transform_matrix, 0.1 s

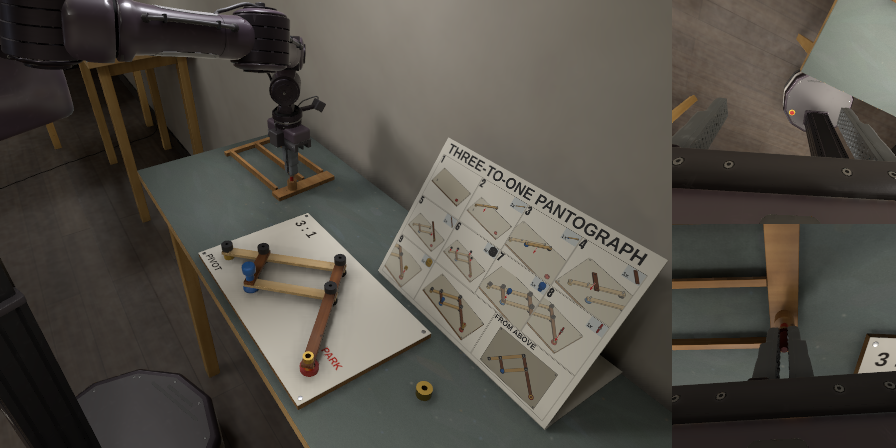R 560 -175 69, 0 0 -100, -21 -98 0, 7. L 429 293 354, 0 0 -100, 0 -100 0, 110. Base. Camera -227 -935 704, 63 50 -60, 61 -79 -1
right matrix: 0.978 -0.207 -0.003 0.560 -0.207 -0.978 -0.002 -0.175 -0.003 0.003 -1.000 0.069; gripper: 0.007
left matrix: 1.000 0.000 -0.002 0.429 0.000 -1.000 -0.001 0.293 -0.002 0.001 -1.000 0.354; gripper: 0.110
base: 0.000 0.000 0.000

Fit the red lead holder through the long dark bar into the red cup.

right matrix: 0.978 -0.207 -0.003 0.560 -0.207 -0.978 -0.002 -0.175 -0.003 0.003 -1.000 0.074; gripper: 0.000
left matrix: 1.000 0.000 -0.002 0.429 0.000 -1.000 0.001 0.293 -0.002 -0.001 -1.000 0.354
